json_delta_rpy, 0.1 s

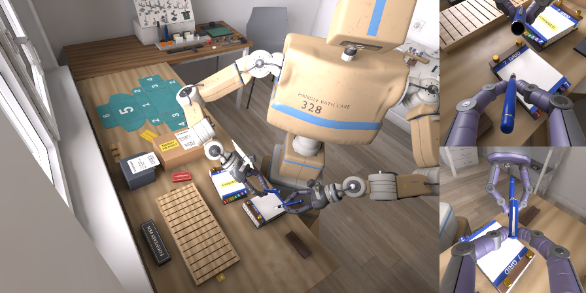R 366 -162 151, 12 86 -49, 99 -7 11, 6, tips 0 -11 145, 0 12 146. L 373 -70 108, 8 -74 -67, -99 -10 0, 5, tips 0 10 145, 0 -11 146. Base. Camera 926 -235 914, -68 -13 -72, -25 96 7

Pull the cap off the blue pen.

{"right": {"grip": 0.00}, "left": {"position": {"x": -0.4, "y": -0.3, "z": -1.5}, "rotation": {"roll": 0.3, "pitch": 0.1, "yaw": -0.2}, "grip": 0.00}}
